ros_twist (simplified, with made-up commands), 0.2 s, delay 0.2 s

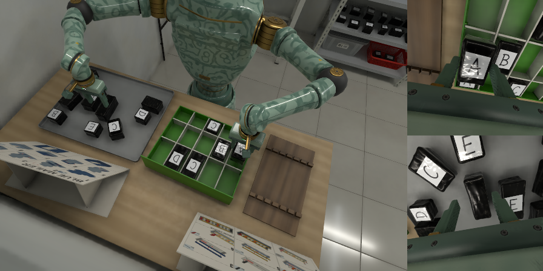R 547 -317 113, 1 1 -100, 9 -100 -1, 59. L 522 288 117, -1 1 -100, -5 -100 -1, 56. Base. Camera 937 265 880, -47 -15 -87, -37 93 4

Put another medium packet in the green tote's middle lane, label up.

right_twist: {linear: {x: 0.002, y: -0.002, z: -0.018}, angular: {x: 0.00, y: 0.00, z: 0.00}}
right_gripper: {position: 0.059}
left_twist: {linear: {x: 0.003, y: 0.001, z: -0.025}, angular: {x: 0.00, y: 0.00, z: 0.00}}
left_gripper: {position: 0.053}
cmd_vel: {linear: {x: 0.000, y: 0.000}, angular: {z: 0.00}}
